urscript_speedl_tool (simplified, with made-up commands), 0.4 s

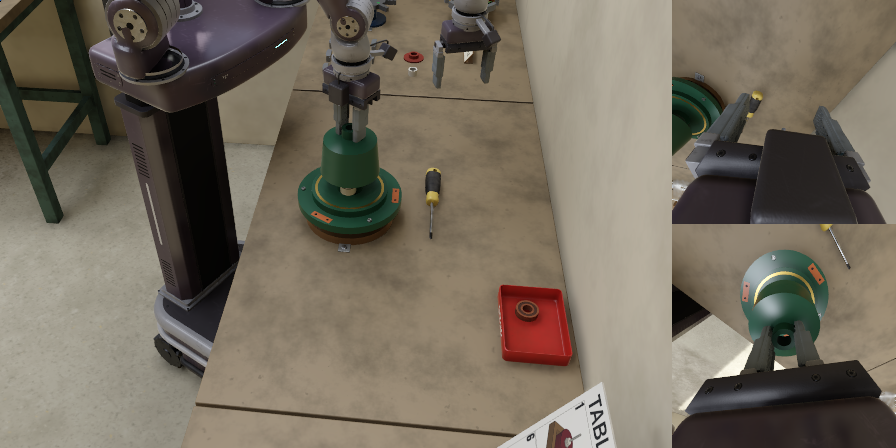R 22 732 1069, 0 100 0, 78 0 -63, 30. L 257 741 1270, 0 100 1, 98 0 18, 94. Base. Camera 944, -1 67 74, 100 1 0

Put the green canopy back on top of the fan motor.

right: speedl(in_tool([0.000, -0.001, 0.027, 0.00, 0.00, 0.00]), a=5)
right: rq_move(255)
left: speedl(in_tool([0.000, 0.000, 0.000, 0.00, 0.00, 0.00]), a=5)
left: rq_move(1)
set_base([0.000, 0.000, 0.000])
